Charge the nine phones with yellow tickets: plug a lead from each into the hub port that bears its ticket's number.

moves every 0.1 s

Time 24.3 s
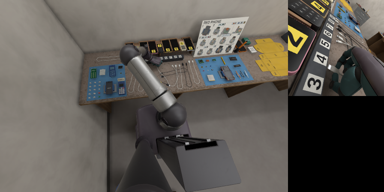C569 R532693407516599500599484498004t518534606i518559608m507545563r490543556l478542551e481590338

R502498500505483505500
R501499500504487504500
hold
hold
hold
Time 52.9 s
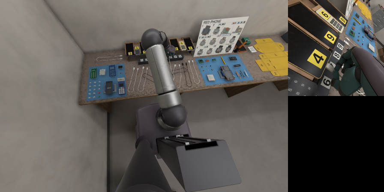C569 R558679425500600500599500513000t517539606i519550608m507543570r490540563l479539557e507579349

Rm500500497r500500497
Rm500500497r500500497l500500498
Rm500500497r500501497l500500498
Rm500500497l500500498
R499498503t502510494i503490493m500500499r500500499
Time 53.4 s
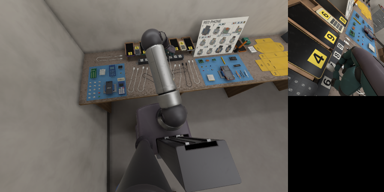C569 R558679425500600500599500513000t517540606i519551608m507543565r490541558l479540553e507579349

R500499499500500500500t501502498i501500497m499500502r500500502l500500502
R500499497t500492500i499511499m499500504r500499504l500499503
Rt500488500i498515500m499500508l500499506
Rt500488501i498514501m500500507
Rt500494501i499507501r500500502
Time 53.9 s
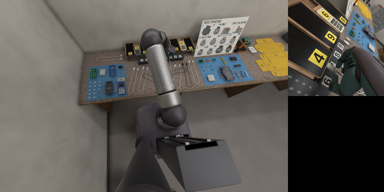C569 R558679424500600500599500513010t517529606i518565608m506543573r490540562l478539558e507578348

R500496497t500499500i500501500r500500502l500500502
R500492497r500500502
R501487490r500500502
R503485479r500500502e498477489
R511487468l501500500
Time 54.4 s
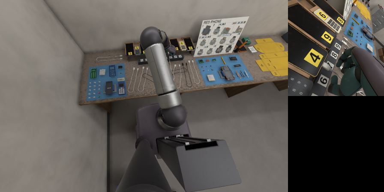C569 R558676422500600500599500513012t517528606i518566608m506543574r490540565l478539560e506574346

R523492459500502500500
R539496461500503500500
R552498470500505500500
R560505479500505500500
R560516484500505500500
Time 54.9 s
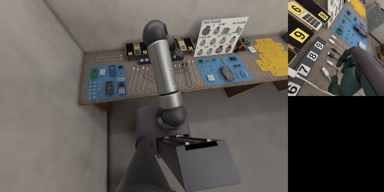C569 R573674409500600500600500508012t517528606i518566608m506543574r490540566l479539560e511567344

R549528486500504500500
R534535488
R521535491
R512530493
R507521495
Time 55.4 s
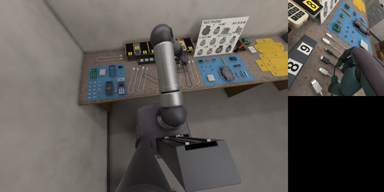C569 R587687404500600500600500505012t517528606i518566608m506543574r490540566l479539560e518575350

hold
R502505498
hold
hold
hold
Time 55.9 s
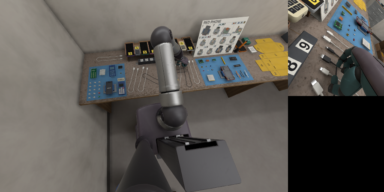C569 R588690404500600500600500505012t517528606i518566608m506543574r490540566l479539560e518578351

R498505504500502500500
R496511508500503501500
R496516509
R498517506
R499514503
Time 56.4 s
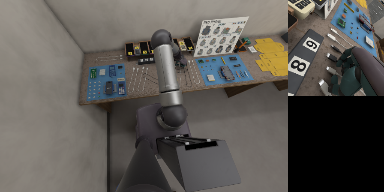C569 R587695407500600500600500502012t517528606i518566608m506543574r490540566l479539560e519582352

R499510500
R495506500
R491503500
R487501500
R485501500
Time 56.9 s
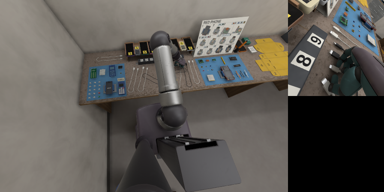C569 R585697407499600500600501502011t517529605i518566608m506543574r490540566l479539560e518584353

R485501500t500498501
R484501500t500497502
R484501500
R485501500
R489501500
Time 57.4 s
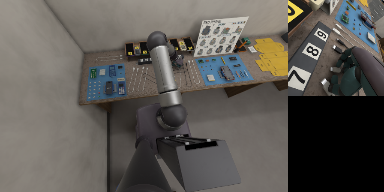C569 R579697408499600500600501502011t517529606i518566608m506543574r490540566l479539560e514584352

Rt501497501
R501501499
R507500499
R511500499t500498501
R513500499500500499500
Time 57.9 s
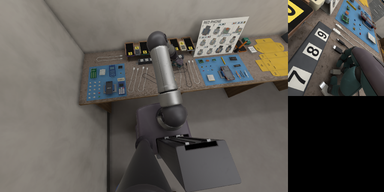C569 R580697408499600500600501502014t518526607i518566608m506543574r490540566l479539560e514584352

R514500499
R514499499t500501500
hold
R506499500t500502499
hold
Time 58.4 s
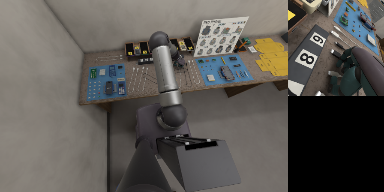C569 R584697408500600500600500502013t518527607i518566608m506543574r490540566l479539560e517585353

hold
hold
hold
R500500497500495500500
R500501496500492500500
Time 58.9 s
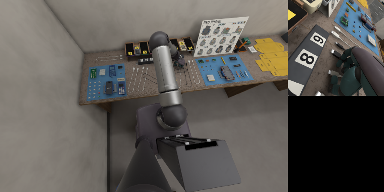C569 R584697407500600500600500505013t518527606i518566608m506543574r490540566l479539560e517585353

R500503496500492500500
R500505497
hold
hold
hold
Rt500504500i500496501
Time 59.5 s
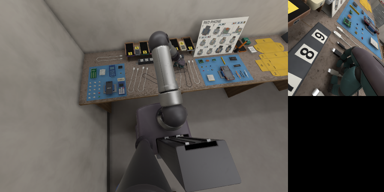C569 R584698407500600500599500510012t518527606i518566607m506543574r490540566l479539560e516584353

hold
Rt500504500i500496500
Ri500495500
Rt500502500
R500502499t500502500i500496501
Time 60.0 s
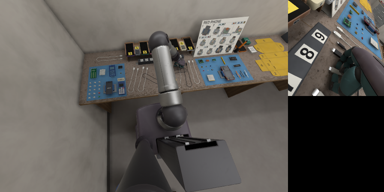C569 R584698407500600500599500510005t518532606i518560607m506543574r490540566l479539560e516584353

Rt500503500i500496501
Rt500503500
Rt500500499i500499499
Rt501503498i501496498m500500498r500501498l500500498
Rt501507496i501493496m500500497r500500497
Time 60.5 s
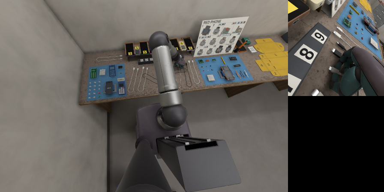C569 R584698407500600500599500510002t518534606i518558607m506543573r490540565l479539559e516584353

Rt501508496m500500497l501500497
Ri501492497m500500497r500500497
Rm500500497r500500497l501501497
Rt500507498m500500497r500500497
Ri501491496m500500497r500500497l500500498
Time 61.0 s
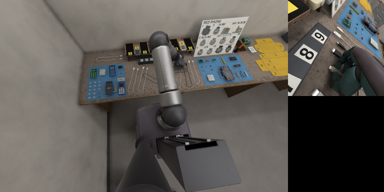C569 R584698407500600500599500510000t518536605i518558607m506543568r491540560l479540555e516584353

Ri502491496m500500497r499500497l500500498
hold
Rm500500497r500501498l500501498
R499499499
R499494500
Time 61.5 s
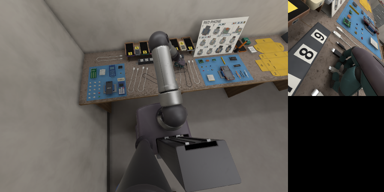C569 R584698407500600500599500510000t518535605i519558607m506544564r490541557l479540552e516584353

R500485500t501507497m500501499r499501499l500501499
R501472499
R501459501500499500500e505469489
R500448505m500501500r500502499
R498451517501499501500
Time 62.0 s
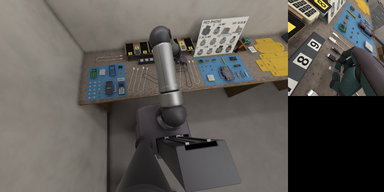C569 R584687408500600500599500511001t518535605i519558608m506545563r490542556l478541551e517575349

R496463533502499501500
R494480544503498501500
R492492545
R491499537502499500500
R490503526
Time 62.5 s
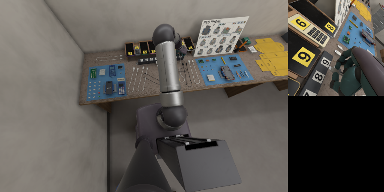C569 R582677423499600502599500513001t518535605i519558608m506545563r490543556l478541551e521576350

R492503516
hold
hold
hold
hold
R500500500500501497500
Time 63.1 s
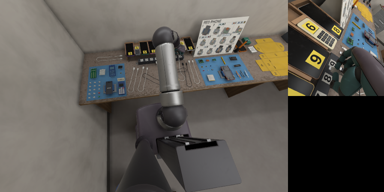C569 R580678427499600503599500513001t518535605i519558608m506545563r490543556l478541551e521579351

R499501501500502494500
R499501502500503492500
R499500502500503491500
R500500501499503491500
R499500502499503491500
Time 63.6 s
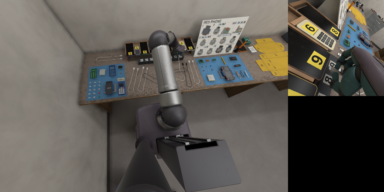C569 R580679428509600502599490509001t518535605i519558608m506545563r490543556l478541551e516584352

R499500503499502493500
R499500503
R499500503
hold
R501499502
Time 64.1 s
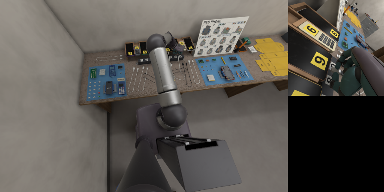C569 R580679429516599501598484508001t518535605i519558608m506545563r490543556l478541551e513588353

R501499502
R500499502
R499500502501500499500t502507497i501491494
R499500503
R499499503
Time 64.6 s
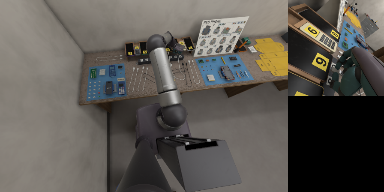C569 R580679430516599502598484508001t518535605i519557607m506545563r490543556l478541551e513589353

R499499502500500499500
R500499502
hold
hold
hold
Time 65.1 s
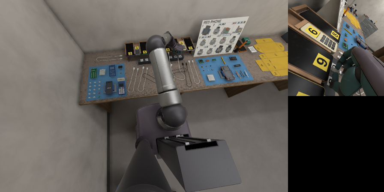C569 R580679431517598502598483508001t518535605i518557607m506545563r490543556l478541551e513590354

hold
hold
R499499502500500499500t502510496i503488493
R499499503501500498500t502511495i503487492
R498499505t502512495i503486491
R498499505501500498500
